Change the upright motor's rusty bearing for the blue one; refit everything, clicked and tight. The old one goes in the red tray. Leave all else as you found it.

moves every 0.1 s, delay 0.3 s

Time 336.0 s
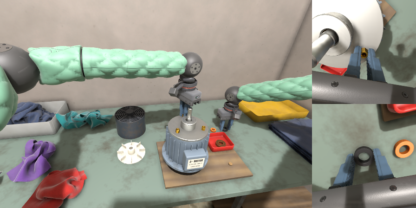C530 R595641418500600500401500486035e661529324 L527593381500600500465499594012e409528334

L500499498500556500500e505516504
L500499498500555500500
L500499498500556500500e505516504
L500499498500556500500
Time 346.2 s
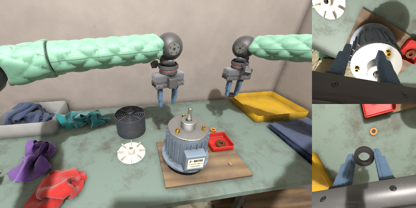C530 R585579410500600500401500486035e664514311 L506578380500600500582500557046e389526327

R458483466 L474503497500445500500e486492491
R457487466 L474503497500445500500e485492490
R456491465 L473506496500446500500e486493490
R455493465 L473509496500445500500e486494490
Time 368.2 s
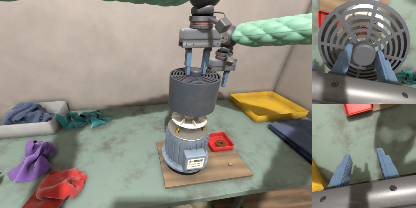C530 R570574416500600500401500486046e652500320 L530541367500600500401500486041e413483315

L499524497
L499537498e503519513
L499541499e504520513
L499537498e504520513
L499528498e504517511
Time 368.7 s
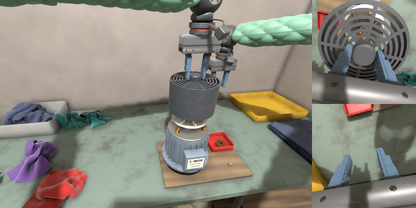C530 R570574416500600500401500486046e652501320 L529549367500600500401500486041e412487318

L499518498e505513509
R500498498 L499513498e505512508
L500511497e505512508
L500511498e505511507
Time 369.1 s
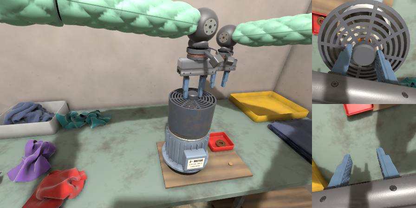C530 R570574415500600500401500486046e652501320 L529564367500600500401500486041e412492320

L499511499e505510507
L499510499
L499510498
L500514498
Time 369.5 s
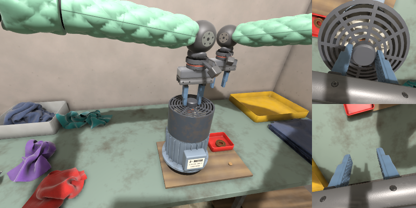C530 R571574416500600500401500486046e652501320 L529570367500600500401500486041e412494322

L500515498
L500514498
hold
hold
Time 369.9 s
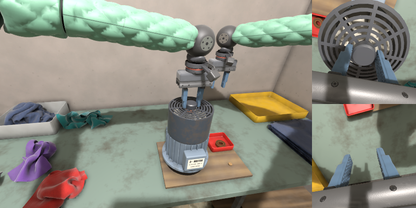C530 R571574416500600500401500486046e652501321 L530572368500600501401500486041e413495323

L500509498
L500503498
L500499498
L500495498
L500494498
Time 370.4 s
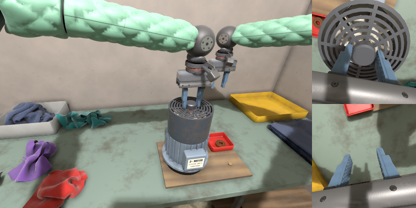C530 R571575417500600500401500486046e652501321 L530571368500600501401500486041e413495323

hold
hold
hold
L500495498500500500521
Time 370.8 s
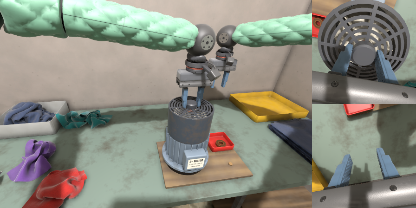C530 R571574416500600500401500486046e652501320 L529571367500600500401500486041e412495322

hold
hold
hold
hold
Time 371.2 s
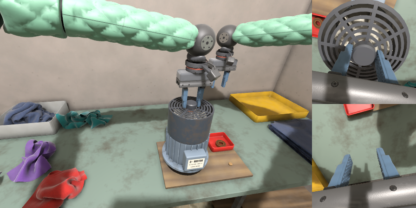C530 R571574415500600500401500486046e653501320 L529571367500600500401500486045e412495322

hold
L499497499
L499485499e506498500
L498472498e505492496
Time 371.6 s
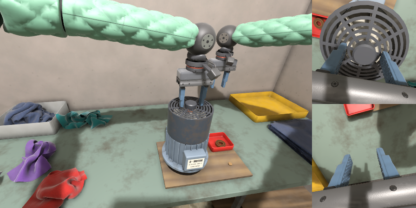C530 R571574416500600500401500486046e652501320 L529570367500600500401500486062e412494322

L494466495
L487468491500500500540
L472476486500500500540
L458484480500500500540e465495486
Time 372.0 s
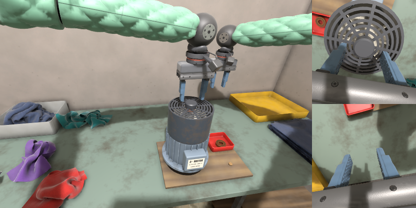C530 R571574416500600500401500486046e652501320 L529561366500600500401500486062e411490319

L450489477500500500540e457496483
L448492476500500500525e456500482
R500498498 L448494475e455503481
L451494476e457504480
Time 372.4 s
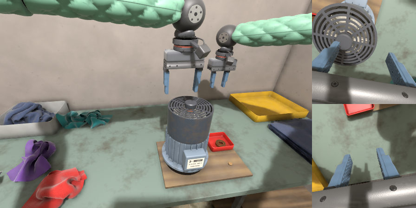C530 R570574416500600500401500486046e652501320 L513554359500600500401500486104e396486311

L460495480e466504483
L471497485e477505489
L485498492
hold
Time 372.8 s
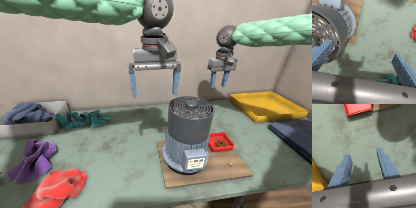C530 R571574416500600500401500486046e653501320 L493552350500600501401501486110e377486301

hold
hold
L499498498
hold
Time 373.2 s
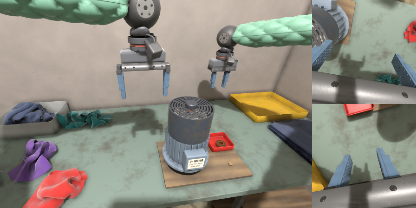C530 R571574416500600500401500486046e653501320 L490552349500600500401500486110e374486299

hold
hold
hold
hold
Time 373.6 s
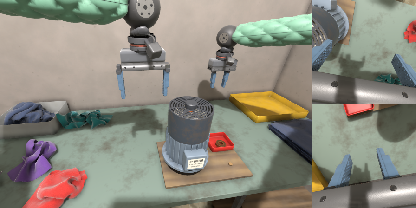C530 R571574416500600500401500486046e653501320 L490552349500600500401500486110e373486299

hold
hold
hold
hold
hold
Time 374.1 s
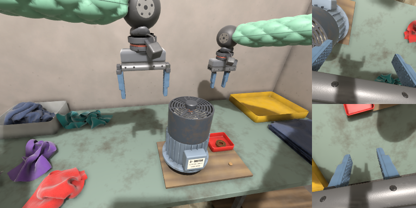C530 R571574416500600500401500486046e653501320 L490552349500600500401500486110e373486299

hold
hold
hold
hold
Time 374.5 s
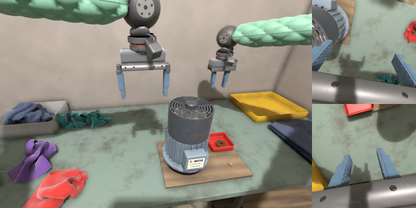C530 R571574416500600500401500486046e653501320 L490552349500600500401500486110e373486299

done
